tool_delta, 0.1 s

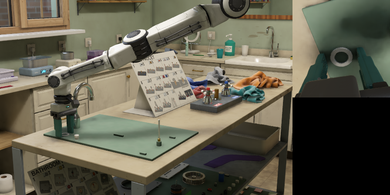R -328 507 1586, 0 100 0, 59 0 81, 52. Base. Camera 529, 0 23 97, 100 0 0

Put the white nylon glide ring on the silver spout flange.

R500500506
